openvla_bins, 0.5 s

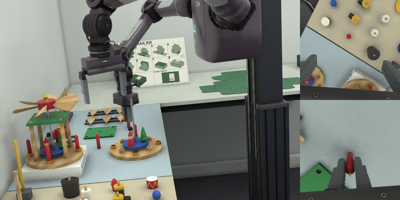R -99 86 2026, 9 96 26, 81 9 -58, 15. L -132 -14 1343, 9 96 26, -86 21 -47, 110. Base. Camera 649, -9 -96 -26

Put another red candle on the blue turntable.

129 119 122 128 128 128 0 128 128 128 128 128 128 255 128 128 128
